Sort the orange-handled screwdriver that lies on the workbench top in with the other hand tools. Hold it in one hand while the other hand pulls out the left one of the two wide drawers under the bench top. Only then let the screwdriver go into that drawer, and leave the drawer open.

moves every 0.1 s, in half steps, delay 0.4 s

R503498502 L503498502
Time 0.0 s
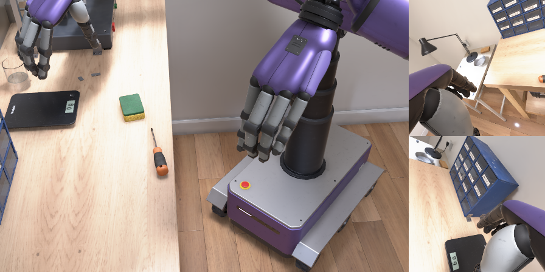C543 R405701561500600500436500423168t526482716i537682718m507683719r478684713l451681680e422693690 L545686470500600500564500577168t526519716i537318718m507317719r478316713l451319680e676652457

hold
Ri501500500m501500500r500482502l500496502
Ri503500500m502500500r501428488l503461511
Ri504500500m503500500r503398448l510407492
Rm503500500r504417408l513397443
Rr504464428l508438421
Rl502485441
Rl500501479
Rt500501500i501498501m500499500r500501492l501502492
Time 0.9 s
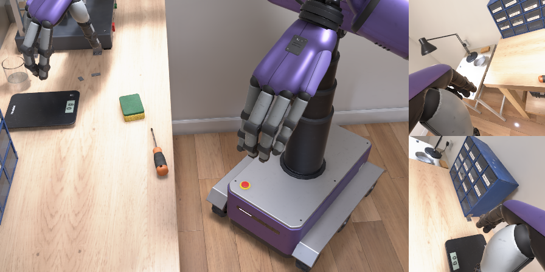C543 R406701561500600501436500423168t526481716i541682718m510683719r481575656l460582667e422693690 L545686470500600500564500577168t526519716i537318718m507317719r478316713l451319680e676652457

R514500488500504500500t500509502i500488501m500491500l501502495 L499502502503496502500
R538504469500510500500t500514502i500486501m500488500l500501496 L499508502509488505500
R562508447500514500500t500513501i500489500m500488500 L498516499515480504500
R575510434502518501500t500508500i501490499m500488500 L498520499518478506500
R580512431502520501500i500489500m500488500e520502388 L497520500519476508500
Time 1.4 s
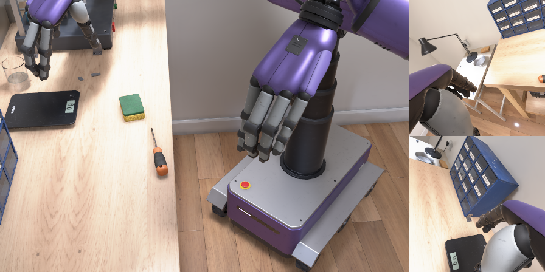C543 R406701561500600500435500424168t526482716i541681719m511682719r483570619l463568607e422693690 L545686470500600500564500577168t526519716i537318718m507317719r478316713l451319680e676652457

R584510429500518503500i500489500m500488500e512472405 L498520499519474508500
R584508429500518503500t500503498i500488500m500488500e505442417 L498520499518476506500
R580508431500518500500t500510500i500489500m500488500e505430423 L499522502518476506500
R580508431498516499500t500512500i500489500m500488500e510426423 L498522503519476508500
R579510432498518499500t500511500i500488500m500488500e516424418 L497520500519476508500
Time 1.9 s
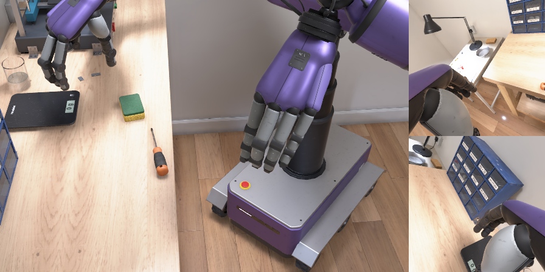C543 R425705543500600500422500437134t526498718i541657720m511659719r483570616l462568604e425692667 L543692470491598517545489589168t526519716i537318718m507317719r478316713l451319680e676658457

R582510432497518498500t500511500i500488500m500488500e524424415 L497522500518476506500
R582508432497518498500t500511500i500488500m500488500e534422409 L499522502518476506500
R579506432498518499500t500511500i500495500m500495500e542422408 L498522503518476506500
R579508432498516499500t500511500i500496500m500495500e549422412 L499522502518476506500
R580508431497516498500t500511500e560422408 L499522502519476508500
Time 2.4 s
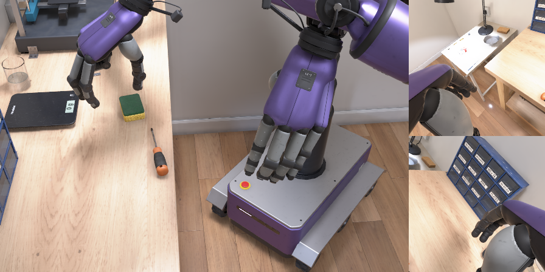C543 R447709523499600501411500454099t526513718i541637720m511639719r483570616l462568604e428670645 L541698471478592532524474594168t526519716i537318718m507317719r478316713l451319680e678665457

R581510434497518498500t500499500i500499500m500499500e569424409 L499522504519476508500e496524502
R568530447497514500500t500507499i500495499m500494499r500501498l501500498e565444424 L500524503519476505500e499530502
R547550460497508500500t500504500i500500499m500499500r500501500l501500500e546490445 L499520502518476506500e499536504
R525564481496504499500t500506500i500501500e521532471 L498518506518478506500
R509566495t500504500i500500501m500499500r499500500 L496518505513482506500
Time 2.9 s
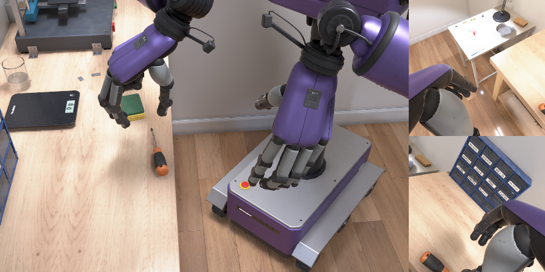C543 R466712506500600501404500471075t526529718i541629720m511631719r483570616l462568604e439650625 L539704472465584541505459591168t526519716i537318718m507317719r478316713l451319680e680670457

R503546502t500512499i499495500m500495499r500500495l500501496 L499512504509488502500
R502518504t500501500i500501500m500501500r500499500l500500501
Rr500500502l500500501 L502494501500500500500
hold
L502498501
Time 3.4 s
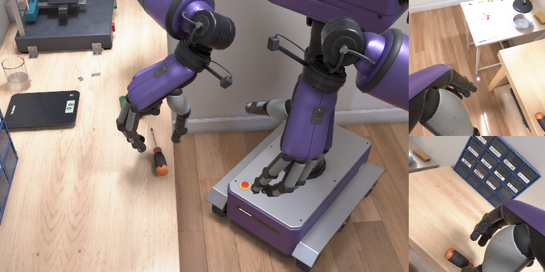C543 R474727498499600501403499478067t527535718i541628719m511628719r482571615l463568604e450646612 L538710472451575545490444582168t526519716i537318718m507317719r478316713l451319680e684677458

Rt500499500
hold
R505496504 L502496507
hold
hold
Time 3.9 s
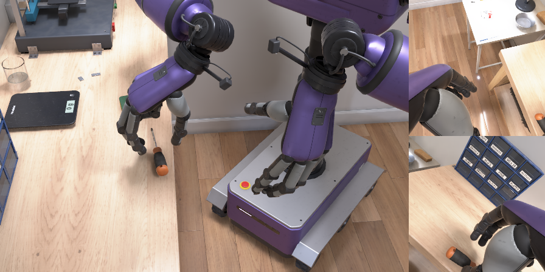C543 R474728498500600500403500477068t526535718i541630719m511629719r482570616l462569604e449648613 L538709472451575545489443582168t526519716i537318718m507317719r478316713l451319680e684677458

R503502502t500501500
R504516501t500505500i500495500m500495500
R504532501
R504544501t500504500i500495500m500495500
R503544500t500504500i500495500m500495500e507530491
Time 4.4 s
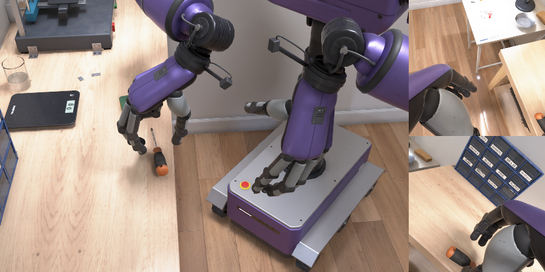C543 R475728498500600500403500477069t526535718i541630719m511629719r482570616l462569604e449648613 L538709473451575545489444582168t526519716i537318718m507317719r478316713l451319680e684677458

R504538501
R504530501i500499500m500499500r500500499l501500500
R503530502t500510498i500495499m500496499r500501496l501500497
R500524503t500502500i500499500m500499500r500500499l501500500
R500512503t500506499i500496499m500496499r500500497l501500498
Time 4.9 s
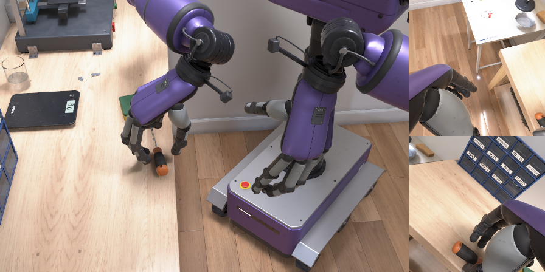C543 R475739498500600500403500477053t527542718i541621719m511621719r482570616l462569604e450653612 L538709473451575545489444582168t526519716i537318718m507317719r478316713l451319680e684677458

Rt499495501i500502501m500502501r500500502l500500502
Ri500503501r500500502
Ri500504501
Rt500504500i500498500m500496500
Ri500496500m500495500
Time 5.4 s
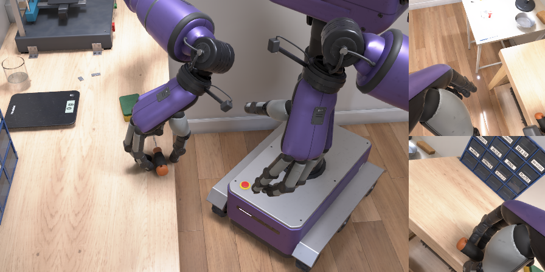C543 R475744498500600500403499477045t527547717i541618719m511618718r483570613l463569602e449656612 L538709473451575545489444582168t526519716i537318718m507317719r478316713l451319680e684677458

R500502503t500505500m500495500
Rt500504500i500495500m500495500
R503502502501500498500i500495500m500495500
Rt500504500i500495500m500495500
Rt500504500i500495500m500495500
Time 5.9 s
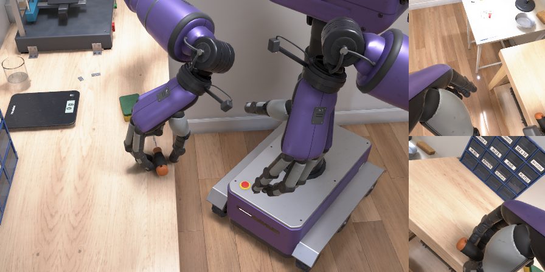C543 R475744498499600500403499477042t526548717i541617719m511615719r483570616l462569604e449656612 L538709473451575545489444582168t526519716i537318718m507317719r478316713l451319680e684677458

Rt500505500i500494500m500495500
Rt500505500i500494500m500495500 Lt504498501i500497499
Rt500502500i500494500m501500500 Lt547469504i502489496m500489499r500497499
Ri500494500 Lt593417486i505462480m500465494r498480494l497495497
Rt500503499i500498499m500499499 Lt595370451i508442460m500435475r495455479l491486491
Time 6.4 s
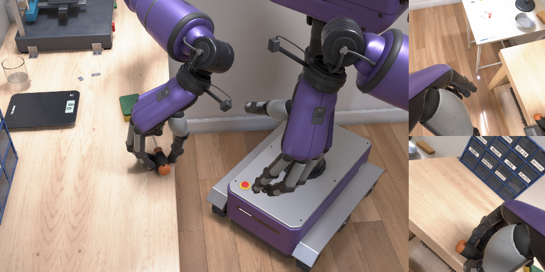C543 R475744498500600500403500477033t526551718i541611720m511608719r483570616l462569604e449656612 L538709473451575545489444582168t526519716i537318718m507317719r478316713l451319680e684677458

Rt500507498i500498499m500496499r500500498l501500498 Lt537352422i508447458m501442472r493447470l484475480
Rr500500495l501501496 Lt479386431i505468470m501458470r494464475l484473474
Rr500500495l501501496 Lt462439464m501480482r497483485l489482482
Rr500500495l501501496 Lt483482488i500498497m500490490r498491491l495491490
Rr500501496l500501496 Lt495498500i499519512m500508507r500498498l498498498
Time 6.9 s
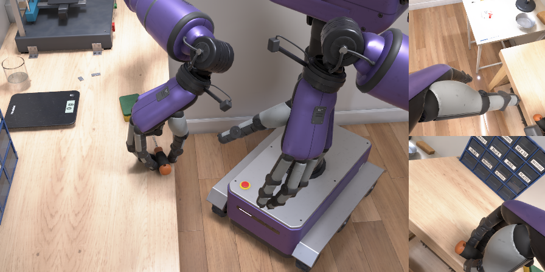C543 R475744498500600500403500477029t526551718i542606720m511607719r483570615l462569604e449656612 L538709473451575544488444582116t636409685i543271693m507262703r474280698l445310674e684677458

Lt503504503i496560520m500550528r502526517l502512509
Rr500501498 Lt506507506i495588507m500586523r505569524l507542521
Lt509507503i497573490m501593503r505581510l511572512
Lt506505502i499535488m501560487r504571488l509569493
Li500510495m500529490r502542486l505542486
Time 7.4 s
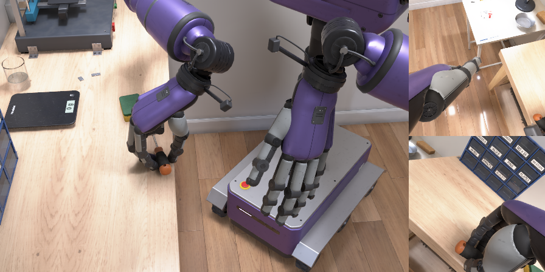C543 R475744498500600500403500477028t526552718i542606720m512606719r483571608l463570597e449656612 L538709473451575545489444582042t605323633i545270689m508241687r470253678l431289655e684677458

Lt500502502i500504497m500510496
Ll501505497
Rt501512497i499495498m499495498 L499500504i499515490m500516490r501515491l502513490
Rt502521495i498490497m499491496r499501498l501500499 L495508506503496502500i499511492m500512491r501511492l501509492
Rt503527492i498488496m499488495r499501496l501501496 L490516510506494502500t497499500i500509494m500510494r501509494l501507495
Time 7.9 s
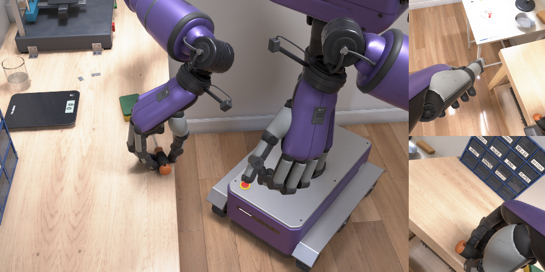C543 R475744498500600500403500477028t526552718i542606720m512606719r483571607l462570597e449656612 L538709473451575545489443582000t613332638i541357685m508351695r477362685l444378661e684677458

Rr500501495 L488518509507494501500t494497499i500507496m500508496r500507496l501505497
R500500503r500501495l500501496 L488518509506492499500t492496499i500507496m500508496r500507496
R500492503r500501496l500501497 L489518511504494501500t492496498i500507496m500508496r500507496l500505497
R500482503t502526493r499502497l500501497 L483526515508490503500t492497498i500506496m500506496r500506496l500504497
R502470501 L469550524515482504500t509504501i500504500m500505499r500505499l501505498
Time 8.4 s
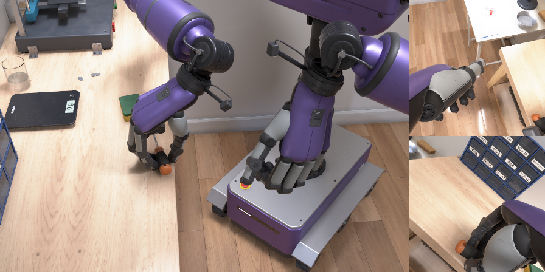C543 R476744498500600500403500477026t526553718i542605719m511605719r483572603l462571593e449657612 L536712474448572546487440579000t609331639i540373674m509368685r478377676l446390651e683679459

R503462500r499502498 L456572534522474505500
R502456501 L449582539526472505500m500501501
R501448508e505480497 L452580538526472505500e462562519
R500438523500502500500e499474504 L453576540523472506500e464560520
R497440536500504500500e490480513 L453576540522472505500e464562523
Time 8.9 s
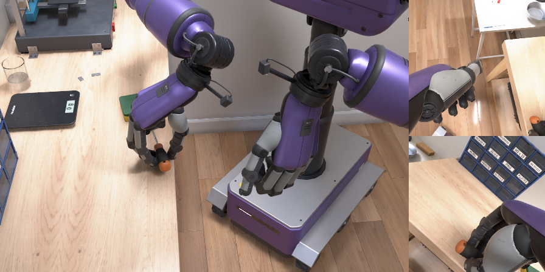C543 R475740498500600500403500477025t526554718i542605719m511605719r482574599l461573590e449655612 L529721478442567546479433571000t607330639i540381671m509378680r478386671l447398647e680684460

R493462553501506498500e484472523 L452580541525472504500
R492484552503506500500e488464521 L450580537525472504500e465570531
R496492530e496480505 L452578538523472506500
R501502511 L454584542523470503500
L449576539523470506500
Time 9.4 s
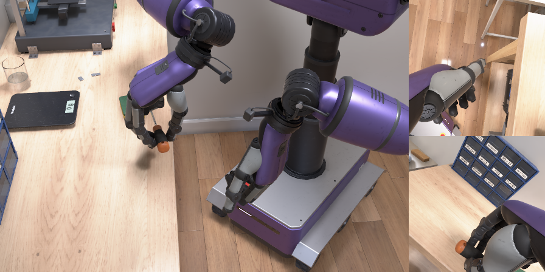C543 R475726503500600498402499479025t526554718i542605719m511605719r482575598l461573589e447648615 L514743489428553544466417545000t613332639i540382671m509378681r478387672l448399647e673701465

L456570539522474505500
L464558533516478505500
L470548525513480503500e471562546
L472544526513482503500e465592574
L470546528513482503500e457616603
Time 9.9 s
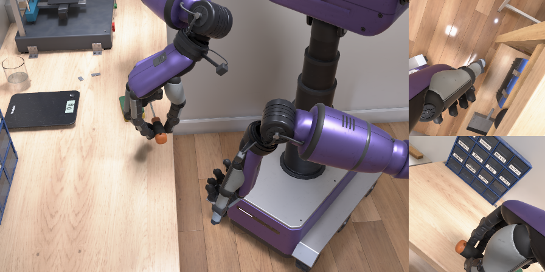C543 R473725509500600499402500481025t526554718i542605719m511606719r482575598l461573589e444641620 L499764498415540535462408513000t613332639i540382671m509378681r478387672l448399647e666719474

L468552528513480503500e454614616
L477536520510484503500e466574585
L493514509e482530539
hold
hold
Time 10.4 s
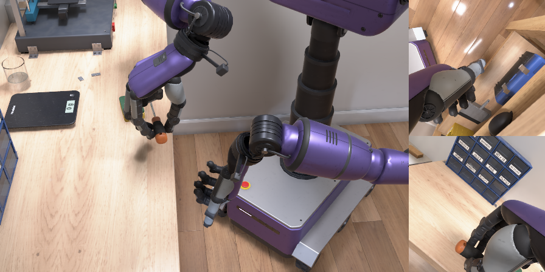C543 R473725509500600500402500481025t526554718i542605719m511606719r482575598l461573589e445641619 L489777505409533526464407493000t613332639i540382671m509378681r478387672l448399647e659741491

hold
hold
hold
hold
L500498500
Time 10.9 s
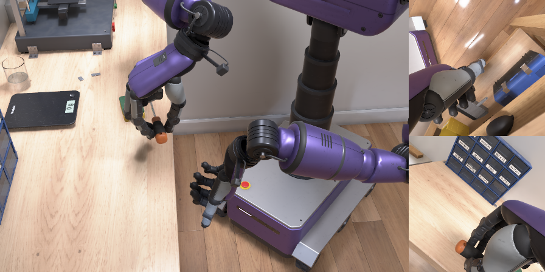C543 R473725509500600500402500481025t526554718i542605719m511606719r482575598l461573589e445641619 L487781506408532522465407488000t613332639i540382672m509378681r478387672l448399647e657751502

hold
hold
hold
Lr499506502l499505502
Lr499508494l500507495
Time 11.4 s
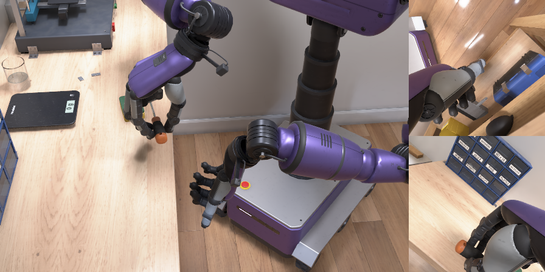C543 R473725509500600500402500481025t526554718i542605719m511606719r482575598l461573589e445641619 L487781506408532522465407488000t613332639i540382672m509378681r478387672l448399647e657751502

Lr500508494l500507495
Lr501508494l500506495
Lr501507494l501506495
Lr501507493l501505494
Lr501507493l501505494
